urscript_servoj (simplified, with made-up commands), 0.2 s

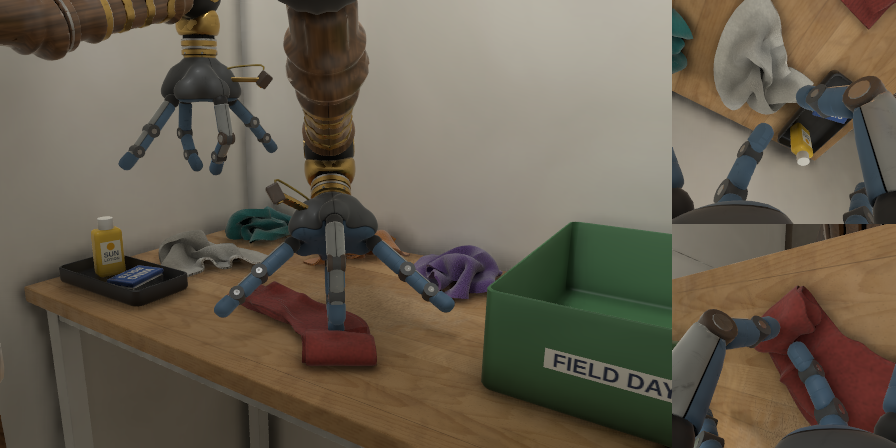R joints -6 18 -30 50 8 -111 -2, 396 -132 43, -59 -40 -70, 59 39 -71, 19, tips 0 -19 178, 146 0 158, 0 20 179, -145 0 159. L joints -48 2 48 103 -2 -104 74, 549 231 199, 0 0 -100, -26 -97 0, 41, tips 0 30 179, 146 0 158, 0 -30 179, -144 0 160. Torso joints 688. Base. Camera -181 -481 339, 83 50 -25, 52 -86 0
right: servoj([-0.1125, 0.3120, -0.5303, 0.8693, 0.1323, -1.9323, -0.0404])
right: rq_move(230)
right: set_thumb([0.000, -0.019, 0.178])
right: set_index([0.146, 0.000, 0.158])
right: set_middle([0.000, 0.020, 0.179])
right: set_ring([-0.145, 0.000, 0.159])
left: servoj([-0.8345, 0.0419, 0.8354, 1.7957, -0.0371, -1.8183, 1.3002])
left: rq_move(202)
left: set_thumb([0.000, 0.030, 0.179])
left: set_index([0.146, 0.000, 0.158])
left: set_middle([0.000, -0.030, 0.179])
left: set_ring([-0.144, 0.000, 0.160])
set_torso([0.688])
set_base([0.000, 0.000, 0.0000])

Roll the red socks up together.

right: servoj([-0.1125, 0.3122, -0.5302, 0.8693, 0.1324, -1.9334, -0.0404])
right: rq_move(231)
right: set_middle([0.000, 0.019, 0.178])
right: set_ring([-0.147, 0.000, 0.157])
left: set_ring([-0.147, 0.000, 0.157])
set_base([0.000, 0.000, 0.0003])
